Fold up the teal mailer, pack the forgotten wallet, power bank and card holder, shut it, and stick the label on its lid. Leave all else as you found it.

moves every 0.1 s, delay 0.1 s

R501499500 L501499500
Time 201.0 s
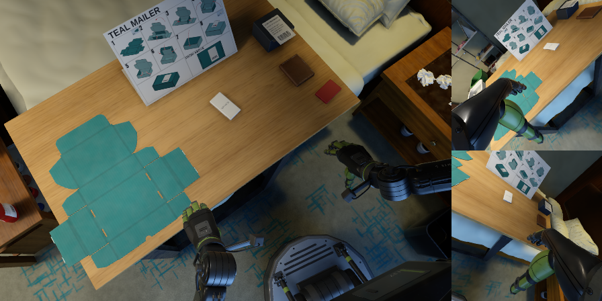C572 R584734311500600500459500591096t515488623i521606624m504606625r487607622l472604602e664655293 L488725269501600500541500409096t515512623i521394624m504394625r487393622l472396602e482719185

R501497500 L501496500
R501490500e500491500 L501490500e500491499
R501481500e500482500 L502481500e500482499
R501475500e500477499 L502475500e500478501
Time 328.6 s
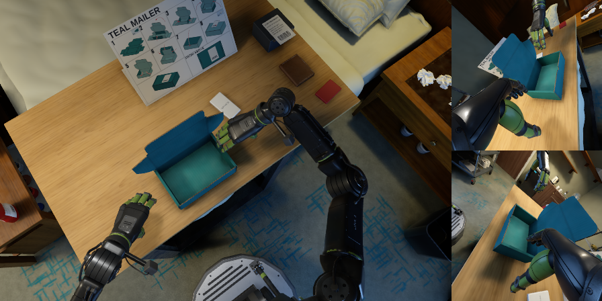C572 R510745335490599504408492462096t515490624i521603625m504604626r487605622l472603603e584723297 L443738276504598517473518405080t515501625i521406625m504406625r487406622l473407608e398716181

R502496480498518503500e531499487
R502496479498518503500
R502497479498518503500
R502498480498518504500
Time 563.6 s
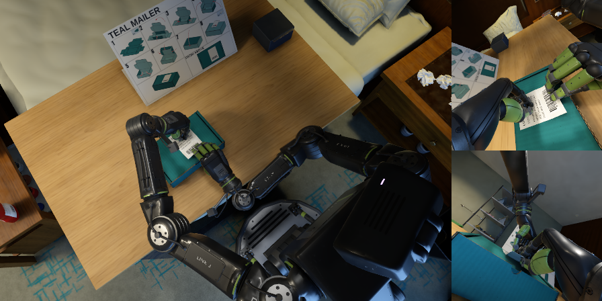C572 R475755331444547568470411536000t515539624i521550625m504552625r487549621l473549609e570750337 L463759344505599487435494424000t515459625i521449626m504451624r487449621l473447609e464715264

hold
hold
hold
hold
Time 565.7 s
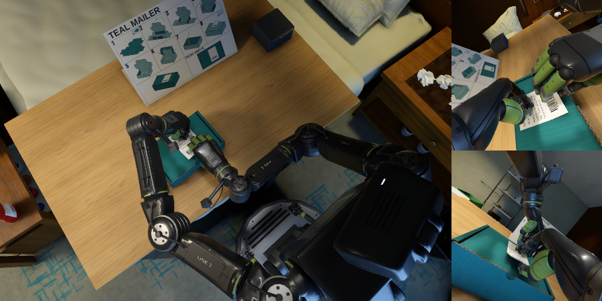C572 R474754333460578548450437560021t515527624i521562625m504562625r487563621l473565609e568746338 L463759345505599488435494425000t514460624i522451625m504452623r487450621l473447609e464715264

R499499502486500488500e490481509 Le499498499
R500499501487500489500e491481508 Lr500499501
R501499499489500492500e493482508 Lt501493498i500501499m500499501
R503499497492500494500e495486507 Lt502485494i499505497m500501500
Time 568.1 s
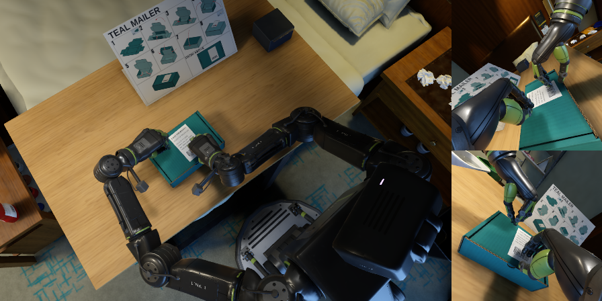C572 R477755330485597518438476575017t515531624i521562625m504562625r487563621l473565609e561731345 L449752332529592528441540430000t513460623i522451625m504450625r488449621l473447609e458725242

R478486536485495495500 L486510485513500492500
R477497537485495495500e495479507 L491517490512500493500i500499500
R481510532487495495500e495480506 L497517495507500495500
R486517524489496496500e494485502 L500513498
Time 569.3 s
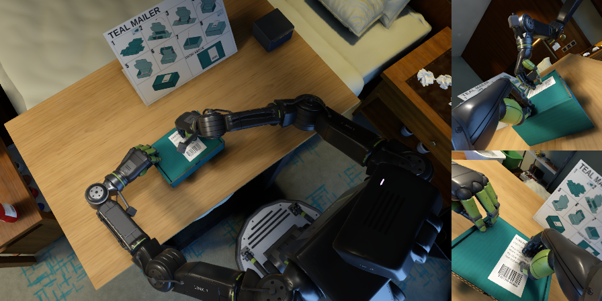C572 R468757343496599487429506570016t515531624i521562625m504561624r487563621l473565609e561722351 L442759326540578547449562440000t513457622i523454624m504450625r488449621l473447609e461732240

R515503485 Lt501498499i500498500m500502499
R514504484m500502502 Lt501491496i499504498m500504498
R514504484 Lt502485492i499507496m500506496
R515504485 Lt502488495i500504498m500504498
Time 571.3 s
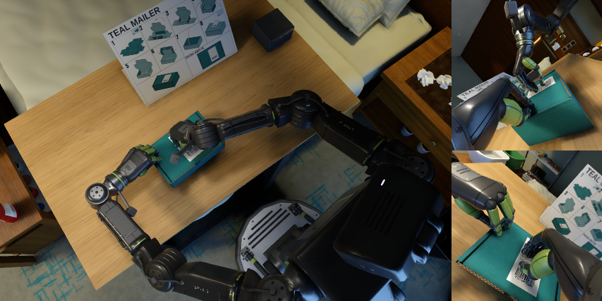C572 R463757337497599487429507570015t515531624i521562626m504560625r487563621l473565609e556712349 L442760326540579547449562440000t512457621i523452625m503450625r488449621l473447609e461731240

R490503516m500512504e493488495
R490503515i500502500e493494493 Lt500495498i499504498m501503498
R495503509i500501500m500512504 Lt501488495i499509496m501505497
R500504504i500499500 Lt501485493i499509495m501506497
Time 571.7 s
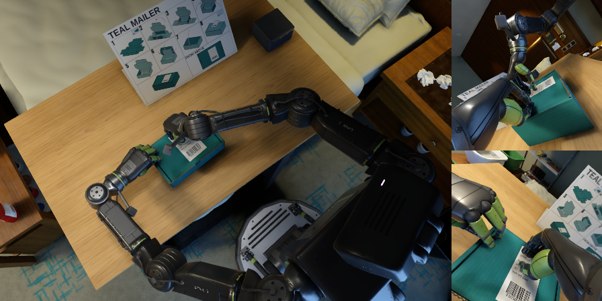C572 R458757343497599487429507570017t515531624i521563626m504561625r487563621l473565609e553707347 L442760326540579547449562440000t512457621i523450626m503449625r488449621l473447609e461732240

Rm499512504 Lt500493498i499502499m500503499
Rm499512504 Lt500503502i500495502m500501500
Rm499513505 Lt500504502i500494502m500501500
R502504501
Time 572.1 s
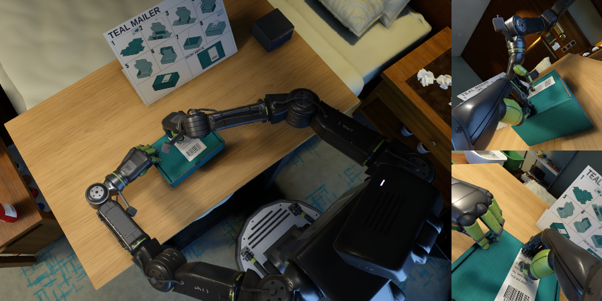C572 R457757344497599487429507570016t515531624i521562626m504562625r487563621l473565609e552707347 L442760326540579547449562440000t511456621i522455624m503449626r488449621l473447609e461732240

L501499501
R502504501 L501499502t500503500
Li501497501
hold
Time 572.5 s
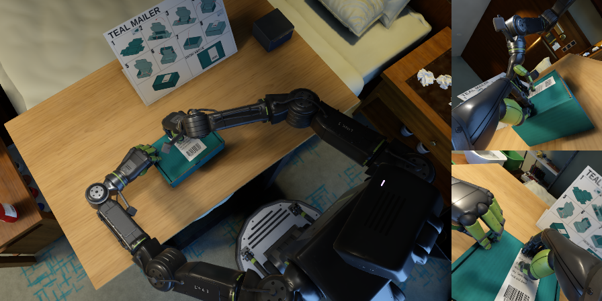C572 R457757344497599487429507570017t515531624i521562626m504562625r487563621l473565609e552707347 L442759326540579547449562440000t511457621i522453625m503449626r488449621l473447609e461732240

hold
R508484504t500494501i500507500m500520504r500506501l500507500 L499478494i501496501m500501499e494492490
R516465507t500491501i500509500m500525503r500509501l500510500e511480516 L496459487t500508502i501492502m500496500r500495501l499495501e490486482
R528462512m501510499r500508500e521478525 L490456474t500517502i501482502m499486500r499485501l498487501
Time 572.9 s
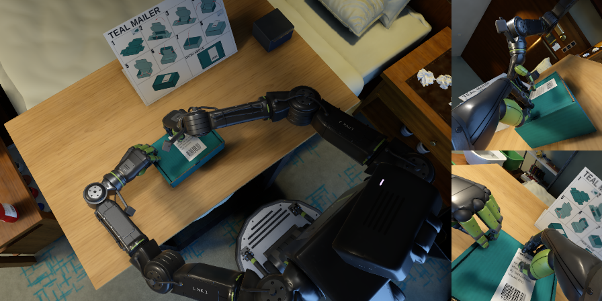C572 R459753345497599487429507570028t515528624i521566626m504576629r487566622l473568609e553706348 L441754325540579547449562440000t511458621i523452625m503449626r488449621l473447609e460730239

R540473516m500495497e532485531 L487467463t500522502i501478502m500484500r500481501l499485500
R546482521m500489498 L483475456t501517501i500481501m501483500r500488499l501485499
R548488522m500491498 L482481455t501508501i499488499r501491499l501490499
R548490523 L481483454t502502501i499495499
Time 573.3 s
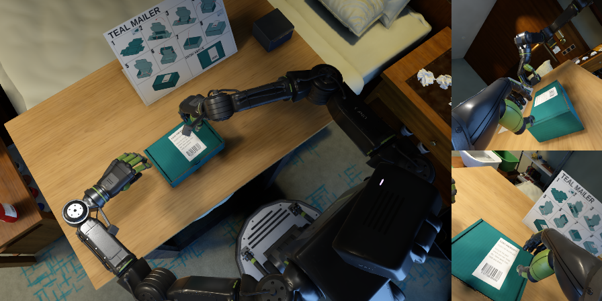C572 R475742352496599487429506570036t515522625i521571626m504575626r487572621l473574609e566699361 L435741309540579547449562440034t512480623i523430627m504431626r487432622l472430609e456725227

R549491522 L482485457i499499499
R549491522e546495520 L489490473t501499500i499500499r500499500
R549490522 L497495491t501499500
R548490523 Lt501499500
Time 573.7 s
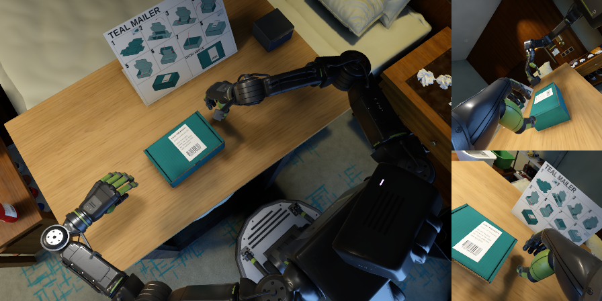C572 R495738362496599487429506570035t515522625i521571626m504572625r487572621l473574609e586698371 L428736294540578548449562440037t513480624i522428626m504428626r488428621l472426609e455721220

R545492521
R529495513 L502499500t501499501i499501500
Lt501499500
Lt501499500
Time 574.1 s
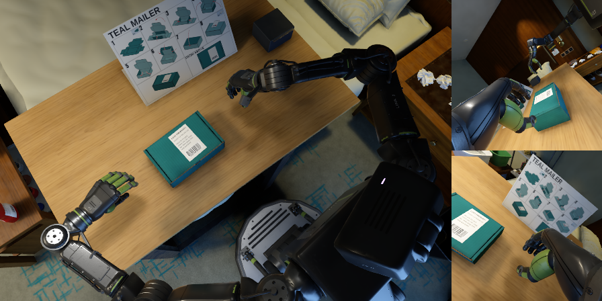C572 R510736369496599487429507570035t515522625i521571626m504572625r487572621l473574609e604697376 L428736295540578547449562440036t514479624i521428625m504428626r488428621l472426609e455721220

R500499499
hold
hold
hold
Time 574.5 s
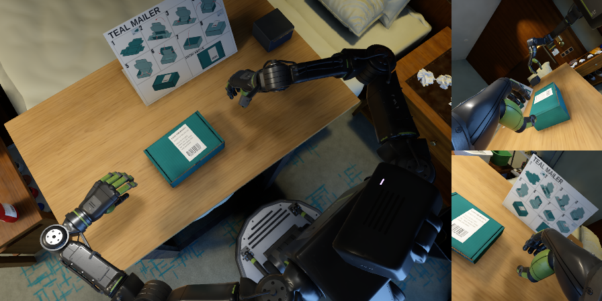C572 R510736368497599487429507570035t515522625i521571626m504572625r487572621l473574609e604697375 L428736295540578547449562440035t515478624i521429625m504428626r488428621l472426609e455721220

hold
hold
hold
hold
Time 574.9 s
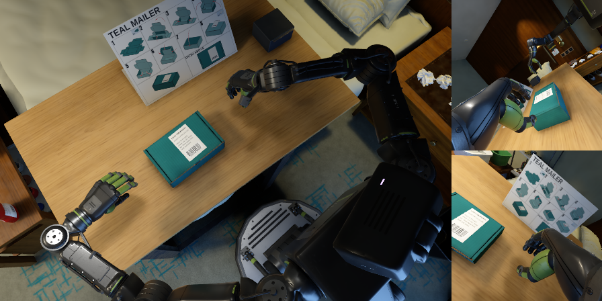C572 R510736368497599487429507570035t515522625i521571626m504572625r487572621l473574609e604697375 L428736295540578547449562440035t515478624i521429625m504428626r488428621l472426609e455721220

hold
hold
hold
hold
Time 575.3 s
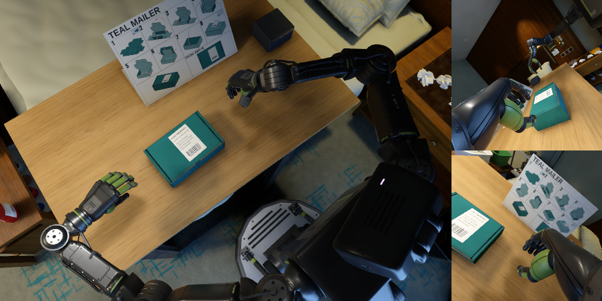C572 R510736368497599487429507570035t515522625i521571626m504572625r487572621l473574609e604697375 L428736295540578547449562440035t515478624i521429625m504428626r488428621l472426609e455721220

done
